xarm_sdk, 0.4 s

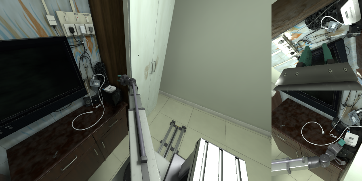R 648 -467 416, 99 -10 -11, -8 27 -96, 35. Camera 8 100 863, 49 -65 -58, -79 -61 0
arm.set_servo_cartesian([647.8, -467.2, 415.9, -96.4, 15.0, -97.5])
arm.set_gripper_position(313)

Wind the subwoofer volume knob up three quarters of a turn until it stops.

arm.set_servo_cartesian([647.7, -467.2, 363.8, -97.5, 14.9, -97.7])
